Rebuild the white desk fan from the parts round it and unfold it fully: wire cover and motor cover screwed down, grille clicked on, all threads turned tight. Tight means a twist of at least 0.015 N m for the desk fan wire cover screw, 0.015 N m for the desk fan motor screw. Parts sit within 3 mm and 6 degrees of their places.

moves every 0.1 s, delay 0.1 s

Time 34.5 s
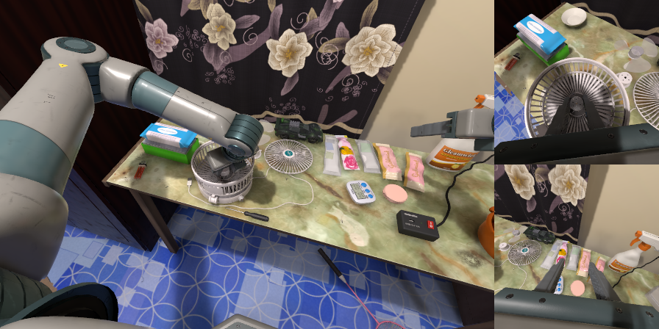C549 R608591355503571571600500496060e651592254 L481640367474588541585500553044e419554355 E517548

hold
hold
hold
L499475500500500500512e499483499
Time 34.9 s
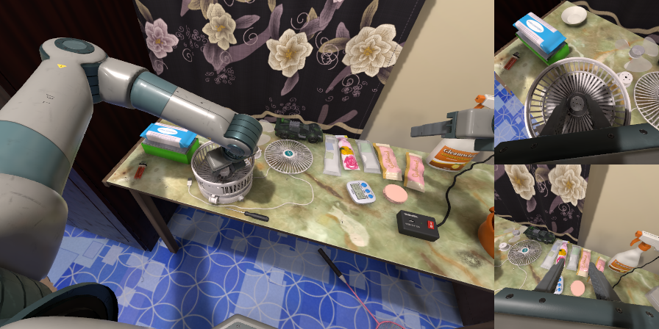C549 R608591355503571571600500496060e651592254 L480641367475588540585500553045e418554355 E517548

L500451500500501500500e494466498
L503433504500505500500e493455495
L507433509500511500500
L515446519500521500500
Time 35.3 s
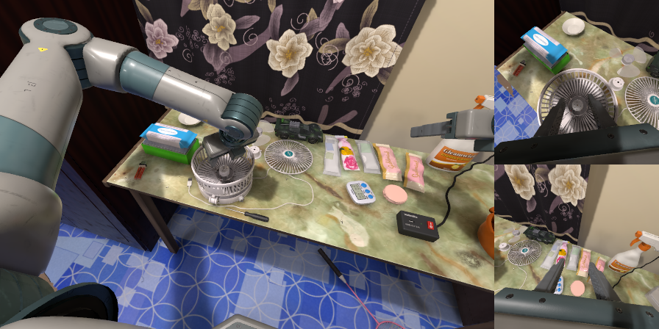C549 R608591355503571571600500496060e651592254 L481623368477588541587500549057e416542353 E517548

L522461529500531500500
L527480535500538500500e485491494
L529495537500541500500e484499495
L531505536501542500500e484505496
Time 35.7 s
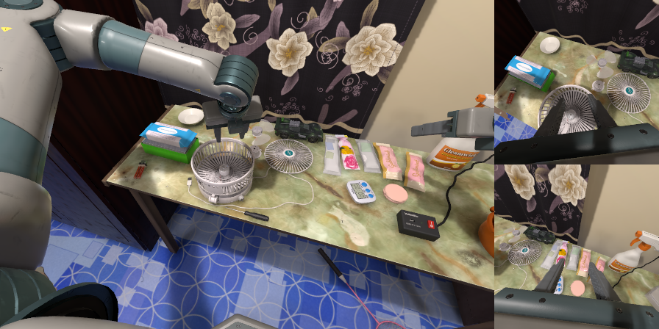C549 R608591355503571571600500496060e651592254 L490614379494589546599501513057e411536351 E517548

L531512536501542499500e486512497
L531521535501542499500e490519499
L530529534501541499500e494523501
L527541531501539499500e500528503
